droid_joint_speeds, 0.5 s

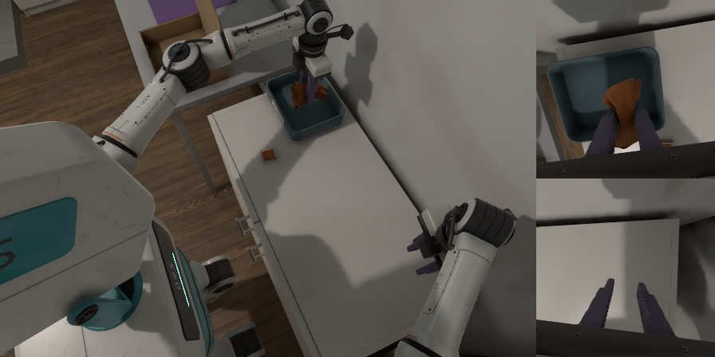R joints 101 12 -95 46 -81 95 -134, 611 -135 117, 0 0 -100, -21 -98 0, 40. L joints 98 37 -90 46 92 -98 8, 601 387 105, -1 -1 -100, -2 -100 1, 26. Torso joints 267. Base. Camera 280 -148 855, 13 41 -90, 91 -40 -5

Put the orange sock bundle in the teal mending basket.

[0.00, 0.00, 0.00, 0.00, 0.00, 0.00, 0.00, 0.69, 0.00, -0.02, 0.00, -0.05, -0.01, 0.00, -0.07, 0.80, 0.000, 0.000, 0.000, 0.000]
